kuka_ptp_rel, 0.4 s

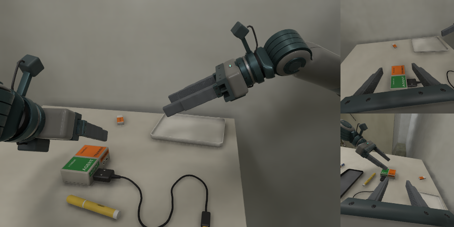R joints 23 6 -60 106 -7 -56 -147, 579 181 165, 70 54 -46, 61 -79 0, 62. L joints 52 59 -82 77 -39 27 -81, 690 367 112, 51 -62 -59, -76 -64 1, 104. Torso joints 867. Camera 207 529 372, 67 -61 -41, -68 -73 -1

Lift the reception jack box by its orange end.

R: PTP_REL {A1 0.15, A2 -0.10, A3 -0.15, A4 -0.25, A5 0.04, A6 0.02, A7 -0.06}
R: GRIP(59.0)
L: PTP_REL {A1 0.76, A2 -1.28, A3 -0.36, A4 -2.02, A5 -0.90, A6 1.79, A7 -0.12}
